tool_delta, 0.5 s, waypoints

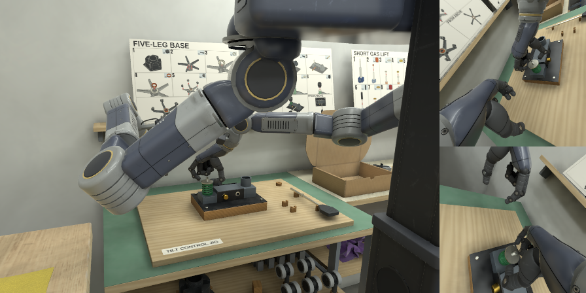R -39 336 932, 0 100 -1, -91 0 41, 31, tips 16 15 107, 16 78 107, 6 44 74, -10 41 65, -22 40 59. L -190 287 865, 0 100 0, -41 0 -91, 60, tips 15 -9 125, 24 -85 125, 6 -84 125, -10 -40 66, -21 -39 60. Base. Camera 448, 0 22 97, 100 -1 0

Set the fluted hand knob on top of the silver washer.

R467449460500500486499t500500500i500500500m500500500r500500501l501500501 L521425510500499488501t500501500i500500500m500500500r500500499l500500500 B500500500
